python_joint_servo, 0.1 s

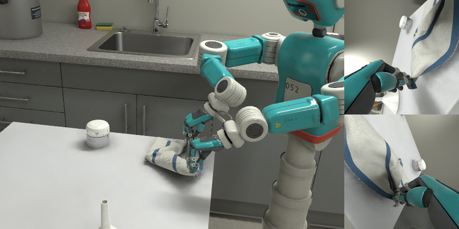R joints 94 16 -97 85 -127 97 -79, 422 -61 964, -3 -10 -99, 83 -56 3, 0, tips 9 26 83, 12 34 83, 2 34 83, -8 29 81, -18 30 73. L joints 98 24 -110 61 104 -22 -25, 521 59 981, 39 0 -92, -57 78 -25, 0, tips 12 -27 83, 14 -34 83, 5 -31 84, -8 -28 80, -18 -30 72. Torso joints 381. Camera 996 592 1452, -55 -71 -43, -80 60 4
right.servo_j([1.639, 0.282, -1.697, 1.485, -2.209, 1.690, -1.375])
right.gripper.move(0.000)
right.move_thumb(0.009, 0.026, 0.083)
right.move_index(0.012, 0.034, 0.083)
right.move_middle(0.002, 0.034, 0.083)
right.move_ring(-0.008, 0.029, 0.081)
right.move_little(-0.018, 0.030, 0.073)
left.servo_j([1.712, 0.427, -1.915, 1.071, 1.815, -0.379, -0.430])
left.gripper.move(0.000)
left.move_thumb(0.012, -0.027, 0.083)
left.move_index(0.014, -0.034, 0.083)
left.move_middle(0.005, -0.031, 0.084)
left.move_ring(-0.008, -0.028, 0.080)
left.move_little(-0.018, -0.030, 0.072)
torso.move(0.381)

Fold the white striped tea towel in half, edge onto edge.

right.servo_j([1.653, 0.312, -1.698, 1.521, -2.219, 1.683, -1.384])
right.move_thumb(0.012, 0.048, 0.075)
right.move_index(0.013, 0.024, 0.079)
right.move_middle(0.003, 0.028, 0.081)
right.move_little(-0.018, 0.031, 0.072)
left.servo_j([1.763, 0.429, -1.985, 1.123, 1.755, -0.348, -0.289])
left.move_thumb(0.011, -0.046, 0.076)
left.move_index(0.013, -0.021, 0.078)
left.move_middle(0.004, -0.025, 0.081)
left.move_ring(-0.008, -0.029, 0.080)
